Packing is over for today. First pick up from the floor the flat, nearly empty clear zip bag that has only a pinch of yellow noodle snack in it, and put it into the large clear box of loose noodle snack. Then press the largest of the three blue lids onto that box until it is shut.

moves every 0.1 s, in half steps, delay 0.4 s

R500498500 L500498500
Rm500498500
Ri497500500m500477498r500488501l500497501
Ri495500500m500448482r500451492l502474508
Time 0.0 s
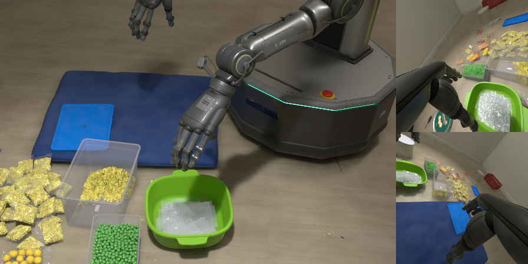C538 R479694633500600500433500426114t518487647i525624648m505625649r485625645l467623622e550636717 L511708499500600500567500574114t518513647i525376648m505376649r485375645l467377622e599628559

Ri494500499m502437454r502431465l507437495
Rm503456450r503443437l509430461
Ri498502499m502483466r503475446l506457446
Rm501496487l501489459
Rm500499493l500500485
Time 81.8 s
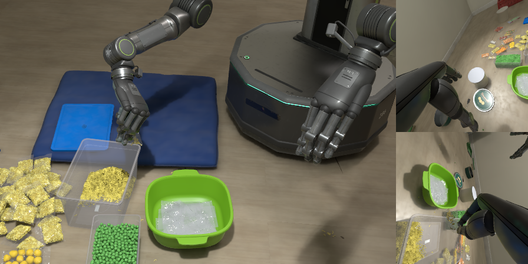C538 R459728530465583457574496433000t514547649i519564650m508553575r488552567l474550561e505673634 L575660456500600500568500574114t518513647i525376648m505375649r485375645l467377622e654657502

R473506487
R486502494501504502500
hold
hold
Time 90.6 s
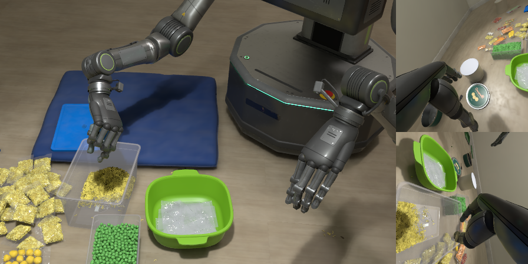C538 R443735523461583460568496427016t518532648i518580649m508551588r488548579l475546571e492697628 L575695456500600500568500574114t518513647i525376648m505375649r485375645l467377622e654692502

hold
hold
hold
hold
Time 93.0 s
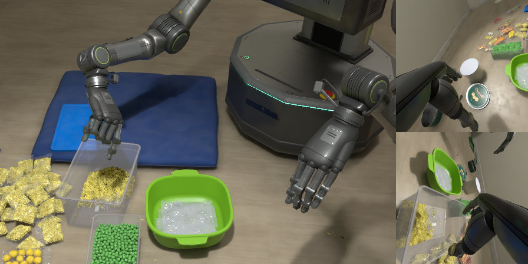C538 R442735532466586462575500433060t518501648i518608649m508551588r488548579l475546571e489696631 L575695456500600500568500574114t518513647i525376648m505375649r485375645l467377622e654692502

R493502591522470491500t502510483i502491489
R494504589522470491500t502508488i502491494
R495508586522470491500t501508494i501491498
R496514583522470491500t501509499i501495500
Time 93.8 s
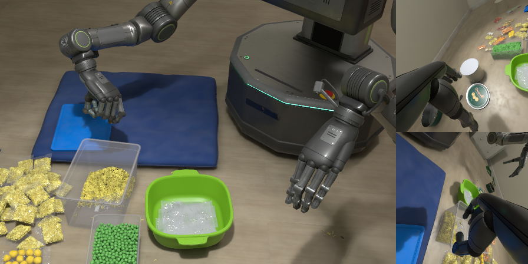C538 R441736562484596476592505461021t520527628i520581629m508551588r488548579l475546571e479691641 L575695456500600500568500574114t518513647i525376648m505375649r485375645l467377622e654692502

R497554589515482494500t500502499
R496562583515482494500t500500499
R496568579515482494500t500502499i500496499m500500498r500501498l500501498
R497572573513482495500t500502500i499500500m499500500r500501500l500501500
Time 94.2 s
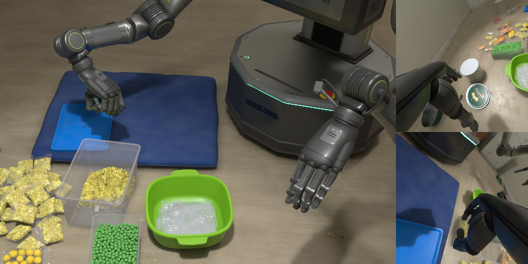C538 R440741576490598485597506475013t521533628i521576629m508551588r488548579l475546571e477690643 L575695456500600500568500574114t518513647i525376648m505375649r485375645l467377622e654692502

R499572572513482495500t500501500i500499499r500500499
R500566565512484496500t500501501i500502501r500500501l500500501
R499556555512486496500
R499544541508490498500
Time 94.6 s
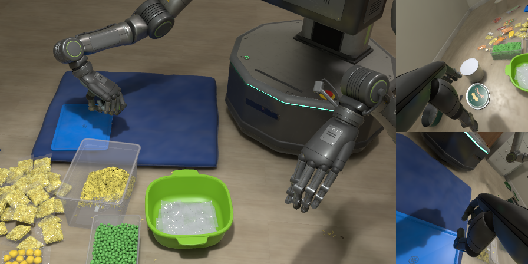C538 R440752590495600492599504486010t521535627i521574629m508551587r488548578l475547570e476691647 L575695456500600500568500574114t518513647i525376648m505375649r485375645l467377622e654692502

R499530530506492499500
R500518518504496500500
hold
hold
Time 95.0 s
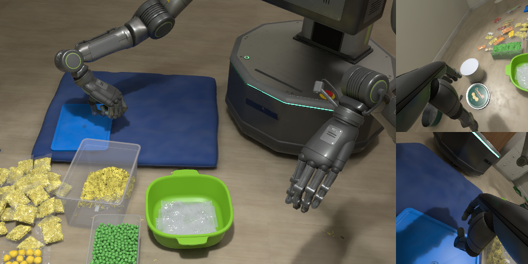C538 R439762600498600498600502495010t521536628i521576630m507551588r488548579l474547571e477691647 L575695456500600500568500574114t518513647i525376648m505375649r485375645l467377622e654692502

R501498502
hold
hold
R501508502
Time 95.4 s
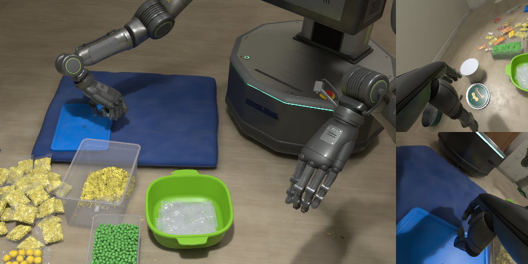C538 R439766603498600500600502497010t521536628i521576630m507551588r488548579l474547571e477691646 L575695456500600500568500574114t518513647i525376648m505375649r485375645l467377622e654692502

R500518500
R500528500
R499530498
R502526499
R502520499
R503512501
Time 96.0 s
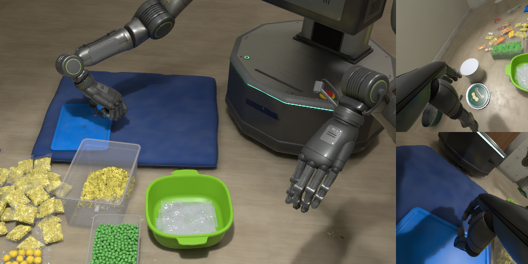C538 R439767603498600500600502497010t521536628i521576630m507551588r488548579l474547571e477691645 L575695456500600500568500574114t518513647i525376648m505375649r485375645l467377622e654692502

hold
hold
hold
hold
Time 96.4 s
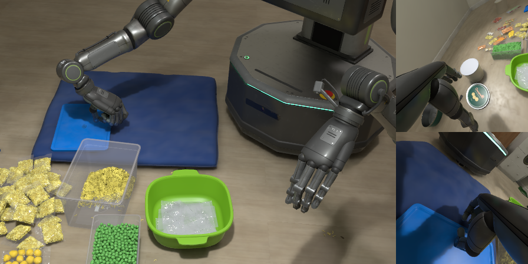C538 R439772603499600500600501497010t521536628i521576630m507551588r488548579l474547571e476689642 L575695456500600500568500574114t518513647i525376648m505375649r485375645l467377622e654692502

R500500500
hold
R500502500
R502502499
R503504501
R503504501
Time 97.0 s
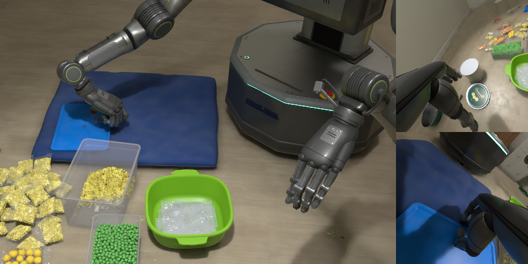C538 R439773603498600500600502497010t521536628i521576630m507551588r488548579l474547571e476689642 L575695456500600500568500574114t518513647i525376648m505375649r485375645l467377622e654692502

R501504502
R500504500
R500504500
R501504502
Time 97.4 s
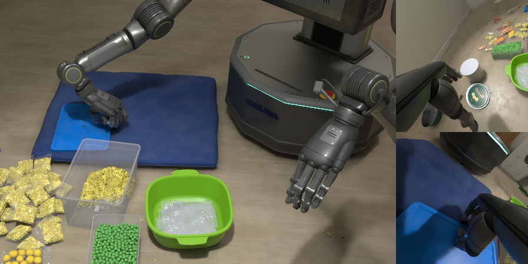C538 R439774603498600500600502497010t521536628i521576630m507551588r488548579l474547571e476688641 L575695456500600500568500574114t518513647i525376648m505375649r485375645l467377622e654692502

R501504502
R501504502
R502504499
R502504499
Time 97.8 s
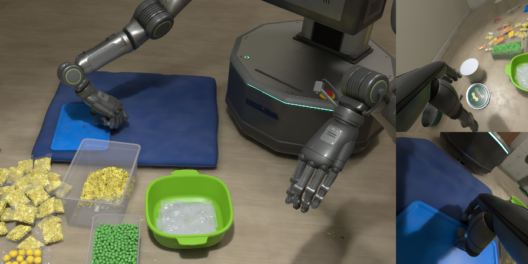C538 R439775603498600500600502497010t521536628i521576630m507551588r488548579l474547571e476688640 L575695456500600500568500574114t518513647i525376648m505375649r485375645l467377622e654692502

R503504501
R503498501
hold
Rt499499502
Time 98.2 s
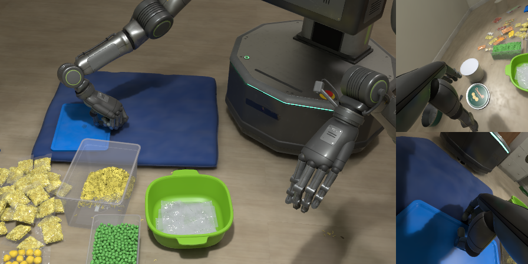C538 R439775603498600500600502497009t521536628i521576630m507551588r488548579l474547571e476687639 L575695456500600500568500574114t518513647i525376648m505375649r485375645l467377622e654692502

hold
Rt499499501
hold
Rt500502501i500496500
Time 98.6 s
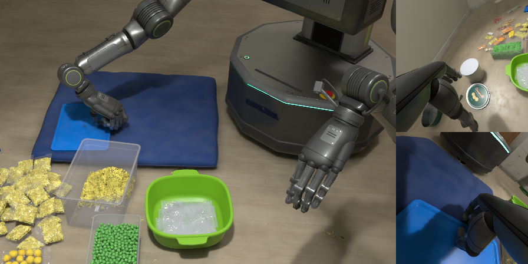C538 R439776603498600500600502497009t521536627i521576630m507551588r488548579l474547571e476687639 L575695456500600500568500574114t518513647i525376648m505375649r485375645l467377622e654692502

Rt500504500i500495500
Ri500494499
Rt500503500i501494500
R503498501i501495500
Rt500502500i501495500
Rt500503500i500500499
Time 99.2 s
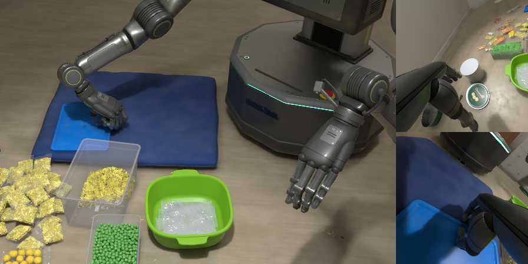C538 R439775603498600500600502497007t521538628i521573630m507551588r488548579l474547571e476687639 L575695456500600500568500574114t518513647i525376648m505375649r485375645l467377622e654692502

Rt500499500i500499499
Rt500501499i500496498m500501500r500500499
Rt500502499i500494498m501500497r500500496l501500497
Rm501500496
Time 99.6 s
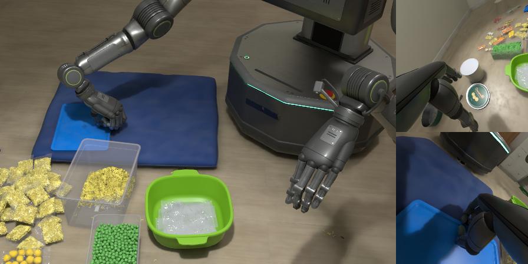C538 R439775603498600500600502497001t521541628i522568631m507551588r488548579l474547571e476687639 L575695456500600500568500574114t518513647i525376648m505375649r485375645l467377622e654692502

Rt501504499m500500496r500500496l501500497
Ri501495497m500500496r500500497l501501497
Rm500500496r500500497
Rm500500496r500500497l500500497
Rm500500496r500501497l500500497
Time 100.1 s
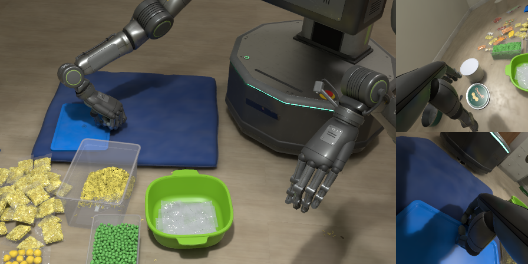C538 R439775603498600500600502497001t520541628i522567630m508552584r488548575l475547568e476687639 L575695456500600500568500574114t518513647i525376648m505375649r485375645l467377622e654692502

hold
Rm500501497r499501497l500501497
R503496501
R509488500
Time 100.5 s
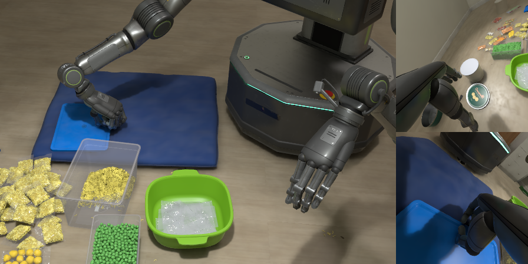C538 R439775603498600500600502497001t521541628i522567630m508552579r489548571l475548564e476687639 L575695456500600500568500574114t518513647i525376648m505375649r485375645l467377622e654692502

R518478500m500501499r500502499l500501499
R540478500500504500500
R563484499500508500500
R583494500500512500500t500504498i501496499m500500501r500500501l501500501
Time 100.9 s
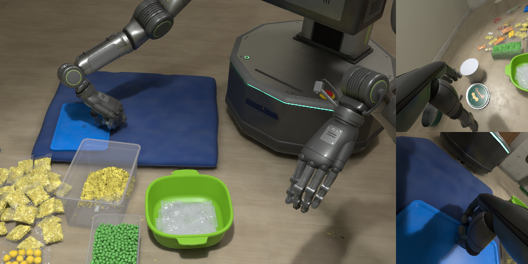C538 R439775603498600500600502497001t521541628i522567630m508553576r488549568l474549561e476687639 L575695456500600500568500574114t518513647i525376648m505375649r485375645l467377622e654692502

R592496500499512498500
R597498500499512498500m500499502r500500501l501499502
R598498499499512498500
R597500500499512498500
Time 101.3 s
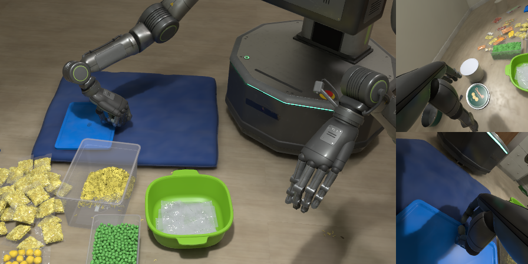C538 R444773603498600500600502496001t521541628i522566629m508553575r488551567l474550561e480695647 L575695456500600500568500574114t518513647i525376648m505375649r485375645l467377622e654692502

R597500500499512498500
R588500500499512498500
R576502499499510498500
R554508499499508498500
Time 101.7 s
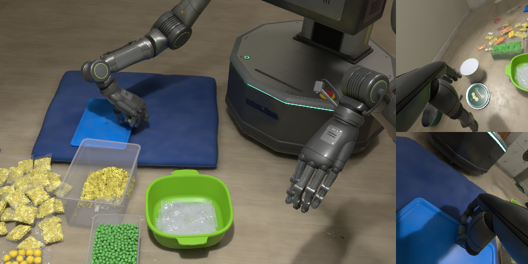C538 R461772603497600500599503488000t521541628i522566630m508552577r488551569l475549562e491706657 L575695456500600500568500574114t518513647i525376648m505375649r485375645l467377622e654692502

R533514499
R515514499
hold
hold
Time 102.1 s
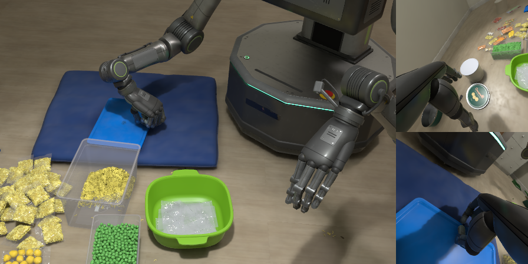C538 R474773603498600500598502482000t521541628i522566630m508552577r488551569l475549562e502714663 L575695456500600500568500574114t518513647i525376648m505375649r485375645l467377622e654692502

hold
hold
hold
hold
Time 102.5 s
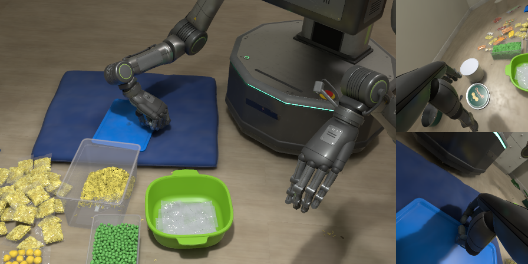C538 R477775603498600500598502481000t521541628i522566630m508552577r488551569l475549562e506716664 L575695456500600500568500574114t518513647i525376648m505375649r485375645l467377622e654692502

R500500500
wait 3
Rm500500501r500500501
Rt500502499i500499499r500499500
Rt500499500i500501500m500500499r500500499
Rm500500499r500500499
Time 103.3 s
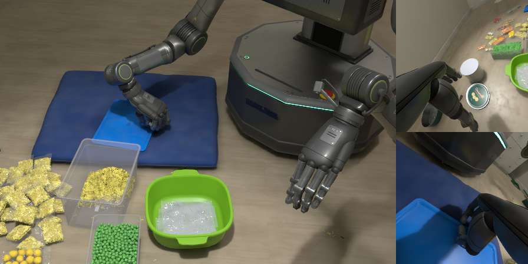C538 R477775603498600500598501481000t521541628i522566630m508552577r488551569l475549562e506716664 L575695456500600500568500574114t518513647i525376648m505375649r485375645l467377622e654692502

Rt500498500i500501500
Ri500502500
Rt500497500i499503500
Rt500493500i499507500m500500503r500500502l500499502
Rt500491502i499508500m500499507r500499502
Rt500493501m500500507r500497504
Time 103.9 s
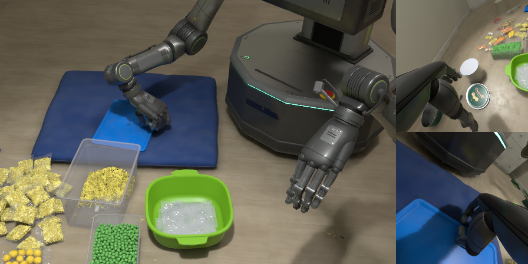C538 R477775603498600500598501481002t521540628i522567630m508552577r488550569l475549563e506716664 L575695456500600500568500574114t518513647i525376648m505375649r485375645l467377622e654692502

Rt500496500m500500507r500497505l500500502
Rt500501499
Rt500504499i500500499m500500503l500500502
Rt500505500r500500502l500500502
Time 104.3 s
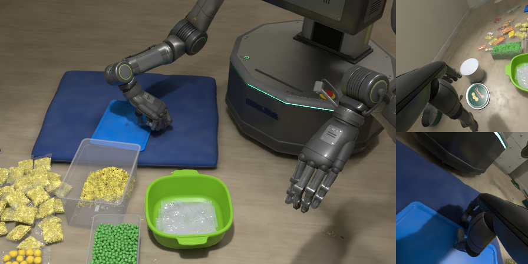C538 R477775603498600500598501481012t521533628i521574630m508552580r488550570l474548564e506716664 L575695456500600500568500574114t518513647i525376648m505375649r485375645l467377622e654692502

Rt500504500r500500502l500500502
Rl500500502
Rr500501502l500500502
hold
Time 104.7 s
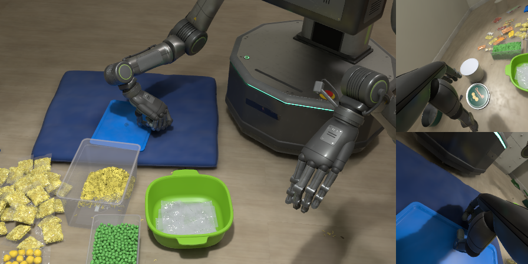C538 R477775603498600500598502481014t521532628i521576630m508552587r489547575l474548566e506716664 L575695456500600500568500574114t518513647i525376648m505375649r485375645l467377622e654692502

Rl501500501
R497484499500504500500l501499501
R496460497500512500500
R493448495500524500500l500499501
R491454491500536500500
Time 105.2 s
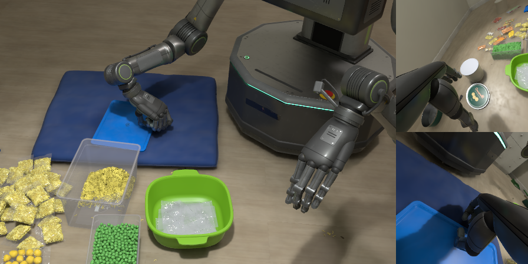C538 R477775603498600500598501481010t521536628i521576629m508552588r489548578l474547569e506716664 L575695456500600500568500574114t518513647i525376648m505375649r485375645l467377622e654692502

R486468487502544499500
R482476482502546499500
R480478479500548500500
R479478477498548501500
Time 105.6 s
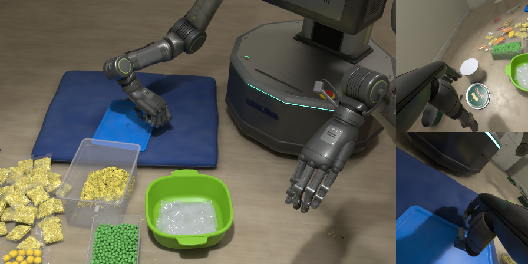C538 R477769602498600500596502473010t521536628i521576629m508552588r489548579l475546571e505716665 L575695456500600500568500574114t518513647i525376648m505375649r485375645l467377622e654692502

R476476476498550501500
R473472473498550501500
R473470473498548501500
R473470473498548501500
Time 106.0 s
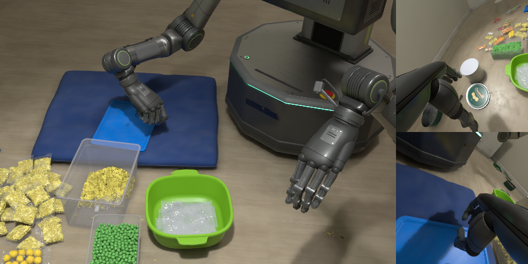C538 R474766600499600502588502453010t521536628i521576629m508552588r489548579l474546571e503715669 L575695456500600500568500574114t518513647i525376648m505375649r485375645l467377622e654692502

R474470475498548501500
R471466474498548501500
R467464472498550501500
R467460470498550501500
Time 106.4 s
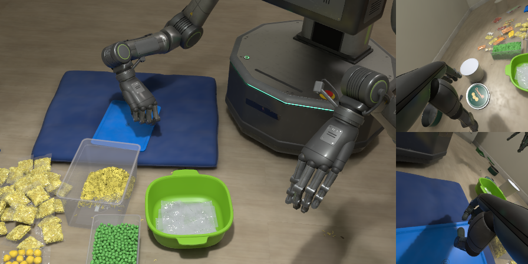C538 R470761595499600502569502428010t521536628i521576629m508552588r489548579l474546571e502714672 L575695456500600500568500574114t518513647i525376648m505375649r485375645l467377622e654692502

R466460468498550501500
R466458468498548501500
R466460468500548500500
R466458468500548500500
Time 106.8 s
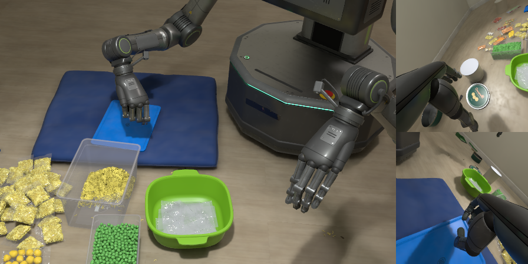C538 R465756591499600502547502412010t521536628i521576629m508552588r489548579l474546571e501714674 L575695456500600500568500574114t518513647i525376648m505375649r485375645l467377622e654692502

R467460470500548500500
R466458468498548501500
R469462471498546501500
R473466473498540501500
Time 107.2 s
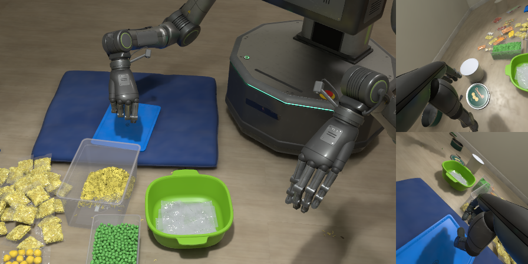C538 R460750586500600502521502402010t521536628i521576629m508552588r489548579l474546571e499713674 L575695456500600500568500574114t518513647i525376648m505375649r485375645l467377622e654692502

R478472480499532503500
R483478484501524502500
R488484490501516502500
hold
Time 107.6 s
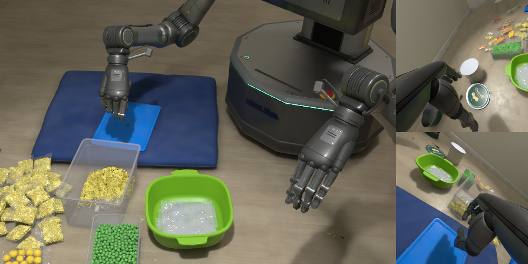C538 R455745581501600502498502400010t521536628i521576629m508552588r489548579l474546571e498712671 L575695456500600500568500574114t518513647i525376648m505375649r485375645l467377622e654692502

hold
hold
hold
R500504500 L500502500
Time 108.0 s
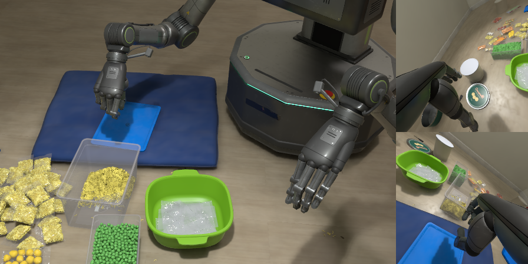C538 R452741578501600502482502402010t521536628i521576629m508552588r489548579l474546571e498712668 L575695456500600500568500574114t518513647i525376648m505375649r485375645l467377622e654692502

R500516500e500516500 L500514500e498518501
R500532500e500534500 L501532502e498536501
R501550502e503552501 L501550502e499554503
R501564502e504560500 L501564502e499564507
R500566500e504560500 L500564500e499564507
R500562500e504558498 L500560500e498562505
